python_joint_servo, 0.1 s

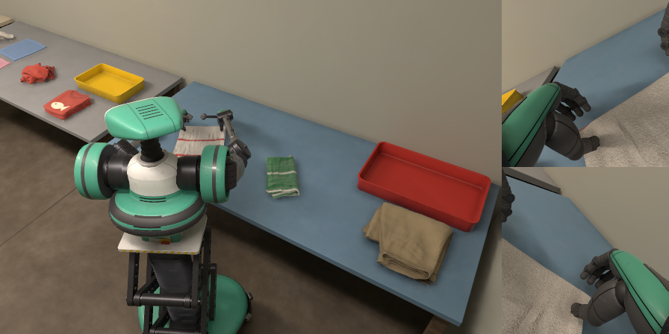R joints 65 7 -41 38 28 -36 19, 767 -106 31, 24 11 -97, 96 10 25, 40, tips 15 18 125, 21 74 126, 4 73 125, -13 73 122, -28 77 110. L joints 64 5 -43 40 18 -38 30, 762 84 32, 25 -9 -96, -97 4 -25, 42, tips 15 -18 124, 22 -75 125, 4 -75 125, -13 -74 123, -28 -76 110. Torso joints 237. Base. Camera -891 -403 1296, 73 7 -68, 6 -100 -3
right.servo_j([1.136, 0.119, -0.722, 0.658, 0.481, -0.622, 0.323])
right.gripper.move(0.040)
right.move_thumb(0.015, 0.018, 0.125)
right.move_index(0.021, 0.074, 0.126)
right.move_middle(0.004, 0.073, 0.125)
right.move_ring(-0.013, 0.073, 0.122)
right.move_little(-0.028, 0.077, 0.110)
left.servo_j([1.117, 0.087, -0.746, 0.706, 0.315, -0.663, 0.521])
left.gripper.move(0.042)
left.move_thumb(0.015, -0.018, 0.124)
left.move_index(0.022, -0.075, 0.125)
left.move_middle(0.004, -0.075, 0.125)
left.move_ring(-0.013, -0.074, 0.123)
left.move_little(-0.028, -0.076, 0.110)
torso.move(0.237)
base.move(0.000, 0.000, 0.000)

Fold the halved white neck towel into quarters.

right.servo_j([1.155, 0.102, -0.721, 0.616, 0.487, -0.601, 0.309])
right.gripper.move(0.045)
right.move_thumb(0.015, 0.016, 0.124)
right.move_index(0.021, 0.076, 0.126)
right.move_middle(0.004, 0.077, 0.126)
right.move_ring(-0.013, 0.077, 0.122)
right.move_little(-0.028, 0.078, 0.110)
left.servo_j([1.126, 0.080, -0.744, 0.682, 0.312, -0.637, 0.519])
left.gripper.move(0.045)
left.move_thumb(0.015, -0.017, 0.125)
left.move_index(0.021, -0.077, 0.126)
left.move_middle(0.004, -0.077, 0.125)
left.move_ring(-0.012, -0.077, 0.122)
left.move_little(-0.028, -0.078, 0.109)
